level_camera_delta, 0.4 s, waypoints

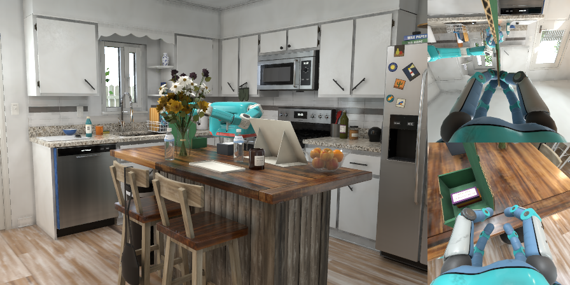R -390 227 3180, 26 55 -79, -80 59 15, 30, tips 0 -22 123, 22 0 123, 0 22 123, -22 0 123. L -187 132 2942, -67 11 74, -49 68 -55, 0, tips 0 7 123, 7 0 123, 0 -6 123, -9 0 122. Base. Camera 1340, 0 12 99, 100 0 0

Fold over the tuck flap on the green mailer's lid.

R500500500t500500500i500500500m500500500r500500500 L519503517480500522499t500470472i459500453m500539455r538500458 B500500500
